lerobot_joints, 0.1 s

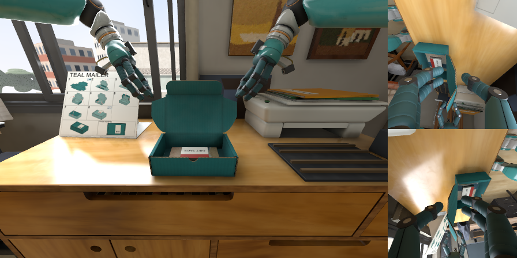R joints 85 42 -43 53 98 -95 -151, 605 -143 171, -9 51 -86, -99 0 11, 34, tips 0 -26 145, 12 25 147, -12 25 146. L joints 90 44 -55 50 109 -90 -154, 610 142 170, -9 -51 -85, 99 -1 -10, 34, tips 0 26 145, 12 -25 147, -12 -25 146. Torso joints 464. Base. Head 0 23. Camera 200 0 229, 92 0 -39, 0 -100 0
{"right_j1.pos": 85.3, "right_j2.pos": 42.0, "right_j3.pos": -43.1, "right_j4.pos": 52.5, "right_j5.pos": 98.4, "right_j6.pos": -94.8, "right_j7.pos": -150.6, "right_grip.pos": 27, "right_thumb_x.pos": 0.0, "right_thumb_y.pos": -26.1, "right_thumb_z.pos": 145.4, "right_index_x.pos": 11.5, "right_index_y.pos": 24.7, "right_index_z.pos": 146.5, "right_middle_x.pos": -11.5, "right_middle_y.pos": 24.8, "right_middle_z.pos": 146.4, "left_j1.pos": 89.7, "left_j2.pos": 44.2, "left_j3.pos": -55.4, "left_j4.pos": 50.2, "left_j5.pos": 108.7, "left_j6.pos": -89.7, "left_j7.pos": -153.9, "left_grip.pos": 27, "left_thumb_x.pos": 0.0, "left_thumb_y.pos": 25.9, "left_thumb_z.pos": 145.3, "left_index_x.pos": 11.5, "left_index_y.pos": -24.7, "left_index_z.pos": 146.5, "left_middle_x.pos": -11.5, "left_middle_y.pos": -24.7, "left_middle_z.pos": 146.5, "t1.pos": 464.4, "forward.pos": 0.0, "left.pos": 0.0, "turn_left.pos": 0.0, "pan.pos": 0.0, "tilt.pos": 23.0}

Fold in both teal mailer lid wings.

{"right_j1.pos": 83.1, "right_j2.pos": 41.8, "right_j3.pos": -43.3, "right_j4.pos": 56.1, "right_j5.pos": 97.2, "right_j6.pos": -92.0, "right_j7.pos": -146.9, "right_grip.pos": 21, "right_thumb_x.pos": 0.0, "right_thumb_y.pos": -21.6, "right_thumb_z.pos": 145.4, "right_index_x.pos": 11.5, "right_index_y.pos": 20.2, "right_index_z.pos": 146.5, "right_middle_x.pos": -11.5, "right_middle_y.pos": 20.8, "right_middle_z.pos": 146.4, "left_j1.pos": 87.9, "left_j2.pos": 43.8, "left_j3.pos": -55.4, "left_j4.pos": 52.7, "left_j5.pos": 107.7, "left_j6.pos": -87.4, "left_j7.pos": -152.5, "left_grip.pos": 21, "left_thumb_x.pos": 0.0, "left_thumb_y.pos": 21.4, "left_thumb_z.pos": 145.3, "left_index_x.pos": 11.5, "left_index_y.pos": -20.2, "left_index_z.pos": 146.5, "left_middle_x.pos": -11.5, "left_middle_y.pos": -20.3, "left_middle_z.pos": 146.5, "t1.pos": 464.3, "forward.pos": 0.1, "left.pos": 0.0, "turn_left.pos": 0.0, "pan.pos": -0.1, "tilt.pos": 22.8}
